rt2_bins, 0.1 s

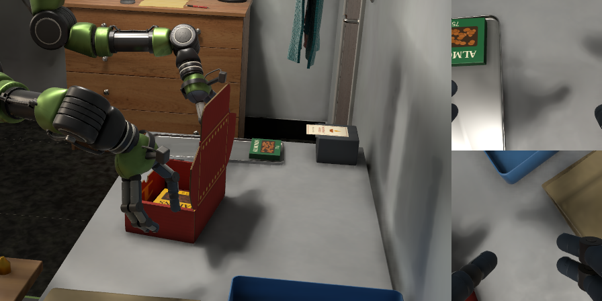R 535 -382 934, 39 -5 -92, -45 -88 -15, 53, tips 0 -35 146, 12 35 147, -12 34 147. L 556 177 898, 50 1 -87, -10 -99 -7, 123, tips 0 71 145, 12 -69 147, -12 -69 147. Camera 769 -1384 1486, -11 92 -38, 99 14 3

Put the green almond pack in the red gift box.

0 128 128 128 128 128 128 148 128 128 128 128 128 128 128 128 128 137 144 127 130 129 128 7 128 128 128 128 128 128 128 128 128
